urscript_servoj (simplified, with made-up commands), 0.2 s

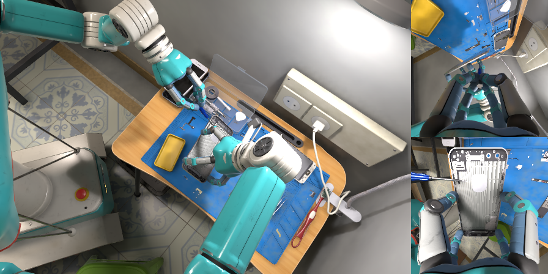R joints 105 52 -72 71 125 -90 134, 571 -142 130, -39 41 -82, -12 -91 -40, 96, tips 0 -55 124, 53 0 124, 0 54 123, -56 0 124. L joints 78 16 -21 107 -135 93 119, 573 -37 202, 40 -63 -67, 65 71 -27, 4, tips 0 9 123, 9 0 123, 0 -9 123, -10 0 123. Torso joints 43. Base. Camera 474 -329 785, 15 33 -93, 95 -30 5
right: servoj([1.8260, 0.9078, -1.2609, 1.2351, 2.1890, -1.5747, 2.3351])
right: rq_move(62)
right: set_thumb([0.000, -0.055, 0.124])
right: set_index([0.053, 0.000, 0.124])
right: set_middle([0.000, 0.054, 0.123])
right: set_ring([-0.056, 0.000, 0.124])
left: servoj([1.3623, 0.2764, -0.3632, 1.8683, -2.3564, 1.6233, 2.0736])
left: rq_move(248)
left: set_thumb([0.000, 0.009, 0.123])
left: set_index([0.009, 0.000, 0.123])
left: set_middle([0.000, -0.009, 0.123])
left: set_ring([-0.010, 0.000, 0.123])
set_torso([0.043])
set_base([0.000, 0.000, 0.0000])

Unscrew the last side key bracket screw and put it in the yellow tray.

right: rq_move(92)
right: set_thumb([0.000, -0.039, 0.124])
right: set_index([0.026, 0.000, 0.121])
right: set_middle([0.000, 0.025, 0.120])
right: set_ring([-0.027, 0.000, 0.122])
left: servoj([1.3579, 0.3326, -0.3408, 2.0069, -2.3040, 1.7066, 2.1550])
left: rq_move(255)
left: set_thumb([0.000, 0.001, 0.118])
left: set_index([-0.004, 0.002, 0.116])
left: set_middle([0.002, 0.004, 0.116])
left: set_ring([0.003, 0.002, 0.116])
set_base([0.000, 0.000, 0.0004])
